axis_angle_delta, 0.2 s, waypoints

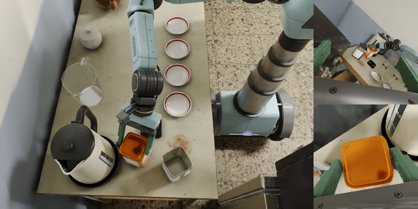R 462 -598 1000, 60 -22 -77, -36 -93 -1, 81. L 364 79 1233, 47 -88 -7, -80 -45 40, 110. Camera 667 -494 1711, -43 -5 -90, -3 100 -4

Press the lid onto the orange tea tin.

right position: 0.0 0.0 -0.7; rotation: 0.25 0.57 -0.78 0.6; gripper: 7.1
left position: 0.0 0.0 0.0
